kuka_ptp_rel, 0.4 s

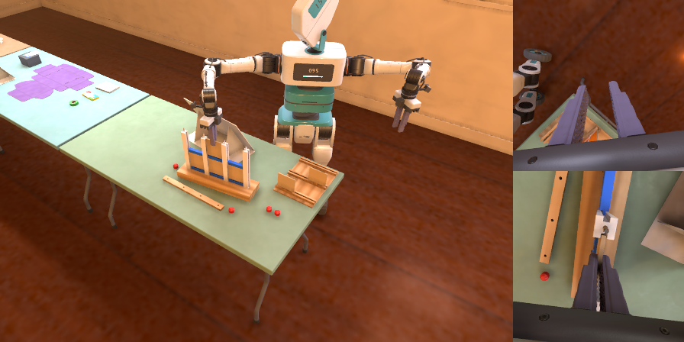R joints 104 66 -103 77 96 -92 -58, 491 -480 267, 0 0 -100, -93 36 0, 5. L joints 117 69 -98 97 102 -105 -38, 430 399 362, 0 0 -100, 92 40 0, 32. Torso joints 397. Base. Camera 1883 -180 1334, -75 -5 -66, -7 100 1

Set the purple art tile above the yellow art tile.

R: PTP_REL {A1 -0.05, A2 0.02, A3 0.01, A4 0.06, A5 -0.04, A6 0.06, A7 0.01}
R: GRIP(29.8)
